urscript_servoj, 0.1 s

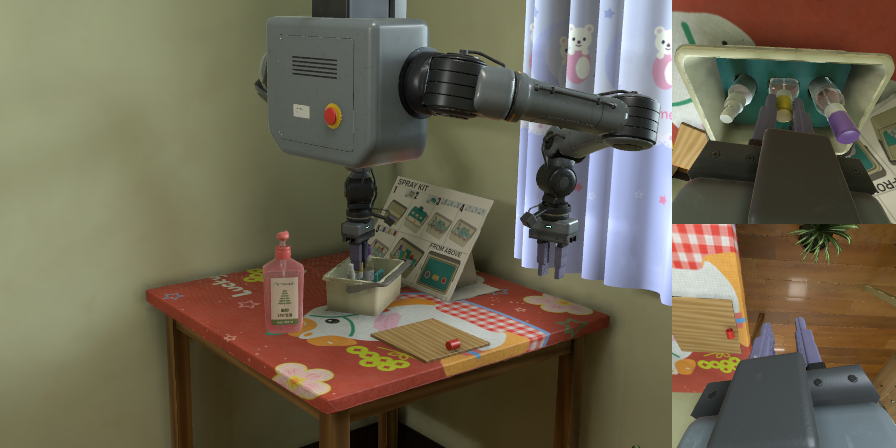R joints 77 37 -100 101 -74 -14 144, 440 -180 212, 0 0 -100, 15 -99 0, 29. L joints 74 60 -119 93 -47 -10 -129, 392 407 103, 1 0 -100, 94 34 0, 21. Torso joints 568. Base. Camera -1212 -1383 815, 63 74 -24, 76 -65 0
servoj([1.3442, 0.6434, -1.7522, 1.7581, -1.2892, -0.2402, 2.5162]) # right
rq_move(175) # right
servoj([1.2877, 1.0543, -2.0733, 1.6222, -0.8210, -0.1746, -2.2546]) # left
rq_move(198) # left
set_torso([0.568])
set_base([0.000, 0.000, 0.0000])

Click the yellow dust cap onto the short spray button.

servoj([1.2873, 1.0544, -2.0734, 1.6224, -0.8201, -0.1751, -2.2544]) # left
rq_move(151) # left
set_base([0.000, 0.000, -0.0002])
